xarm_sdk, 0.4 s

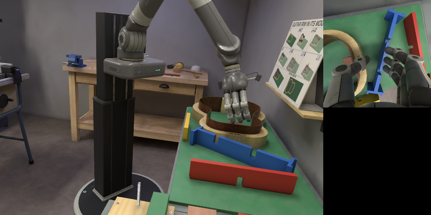R 669 101 1027, 38 0 -92, 33 -93 13, 37, tips 0 -32 176, 30 29 178, 0 29 178, -30 29 178. Base. Camera 1114 -776 1346, -68 66 -32, 68 73 7
arm.set_servo_cartesian([669.2, 101.3, 1026.7, 171.8, -21.0, 22.6])
arm.set_gripper_position(208)
arm.move_thumb(0.0, -31.9, 175.6)
arm.move_index(30.3, 28.9, 178.0)
arm.move_middle(0.0, 28.7, 177.9)
arm.move_ring(-30.3, 29.0, 177.9)
base.move(0.0, 0.0, 0.0)

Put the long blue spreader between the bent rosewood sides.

arm.set_servo_cartesian([694.0, 68.0, 1009.4, 175.2, -22.6, 9.7])
arm.set_gripper_position(211)
arm.move_thumb(0.0, -32.0, 175.9)
arm.move_index(30.3, 29.6, 178.1)
arm.move_middle(0.0, 29.4, 178.1)
arm.move_ring(-30.3, 29.7, 177.6)
